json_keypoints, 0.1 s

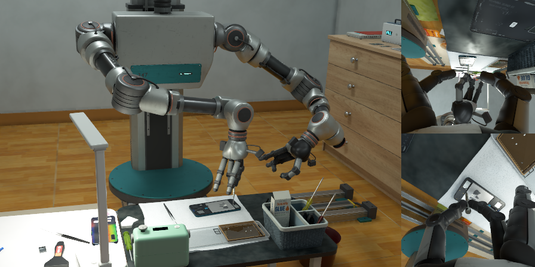R 478 159 92, 7 -5 -100, 72 -69 8, 0, tips 0 -10 145, 23 87 141, 0 7 146, -23 87 141. L 451 320 96, 9 -72 -69, 99 12 0, 39, tips 0 29 129, 23 -103 129, 0 -28 131, -23 -99 132. Camera 1861 -316 748, -92 24 -32, 24 97 2
{"right": {"points": [469.6, 164.9, 211.6, 470.3, 165.9, 91.2, 484.8, 152.1, 92.8], "thumb": [0.0, -10.4, 144.7], "index": [23.0, 87.2, 141.2], "middle": [0.0, 6.6, 145.8], "ring": [-23.0, 87.2, 141.2]}, "left": {"points": [440.8, 405.5, 178.7, 480.8, 323.2, 95.6, 422.0, 316.0, 95.6], "thumb": [0.0, 29.1, 128.7], "index": [23.0, -102.8, 129.0], "middle": [0.0, -27.8, 130.7], "ring": [-23.0, -99.2, 132.1]}}

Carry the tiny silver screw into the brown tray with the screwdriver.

{"right": {"points": [472.6, 167.8, 212.1, 473.7, 168.5, 91.7, 482.8, 150.8, 93.3], "thumb": [0.0, 13.5, 131.7], "index": [23.0, 86.9, 141.3], "middle": [0.0, -32.9, 114.3], "ring": [-23.0, 86.9, 141.3]}, "left": {"points": [440.8, 405.5, 178.8, 481.1, 323.2, 95.7, 421.6, 315.9, 95.7], "thumb": [0.0, 29.0, 129.5], "index": [23.0, -103.1, 129.2], "middle": [0.0, -28.5, 131.0], "ring": [-23.0, -102.8, 128.6]}}
